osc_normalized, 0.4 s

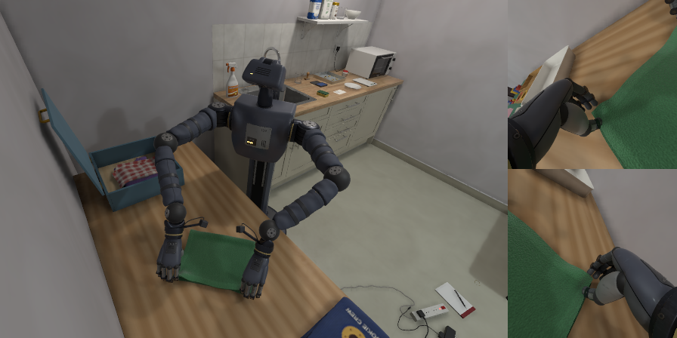R 736 -111 832, 11 1 -99, 95 29 10, 24, tips 15 27 125, 21 66 125, 4 66 125, -12 67 122, -28 68 109. L 703 151 833, 10 1 -99, -99 12 -10, 24, tips 15 -27 125, 21 -66 126, 4 -66 125, -13 -66 121, -27 -68 109. Base. Camera 1109 212 1690, -77 -17 -62, -28 96 9

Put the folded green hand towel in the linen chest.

[0.067, -0.007, 0.035, 0.003, 0.008, 0.000, 0.52, 0.000, 0.006, -0.001, 0.000, 0.000, 0.000, 0.000, 0.000, 0.000, 0.000, 0.000, 0.000, 0.000, 0.000, 0.000, 0.065, 0.026, 0.034, 0.003, 0.007, 0.000, 0.50, 0.000, 0.000, 0.000, 0.000, 0.000, 0.000, 0.000, 0.000, 0.000, 0.000, 0.000, 0.000, 0.000, 0.000, 0.000, 0.000, 0.000, 0.000]
